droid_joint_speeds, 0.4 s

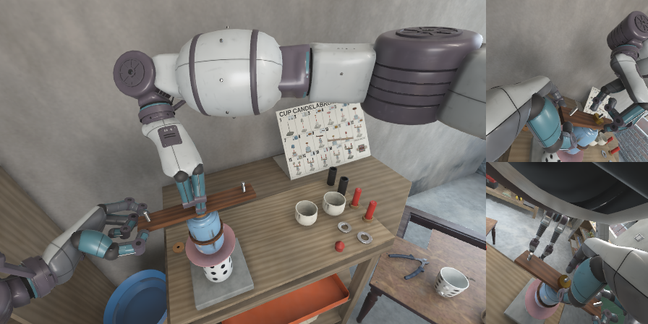R joints 106 8 -90 55 125 -109 -116, 718 63 329, -1 1 -100, -98 20 2, 25, tips 22 27 153, 22 90 154, 8 54 93. L joints 47 31 -11 88 94 -70 22, 749 165 291, -25 -89 -37, -96 27 0, 20, tips 25 -30 133, 26 -85 135, 9 -56 79. Torso joints 534. Camera 374 142 652, 69 -41 -59, -57 -82 -10

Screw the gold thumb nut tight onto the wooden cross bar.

[-0.01, 0.01, 0.00, 0.01, -0.01, 0.02, 0.02, 0.88, -0.001, 0.016, 0.000, 0.002, -0.013, 0.000, 0.000, 0.000, 0.000, 0.00, 0.00, 0.00, 0.00, 0.00, 0.00, 0.00, 0.97, 0.000, 0.000, 0.000, 0.000, 0.000, 0.000, 0.000, 0.000, 0.000, 0.000]
